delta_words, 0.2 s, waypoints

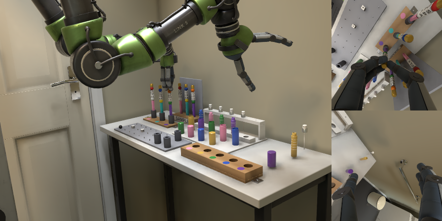R 267 116 927, 77 58 26, 61 -79 -5, 126, tips 0 -75 146, 12 74 147, -12 74 147. L -1 248 1440, 0 100 0, 35 0 94, 0, tips 0 8 144, 12 -6 145, -12 -10 146. Base. Camera 416, -2 24 97, 100 7 0

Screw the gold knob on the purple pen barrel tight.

R right 0i500500500m500500500 L right 0 cw 7t500498499i500501500m500503499 B500500500
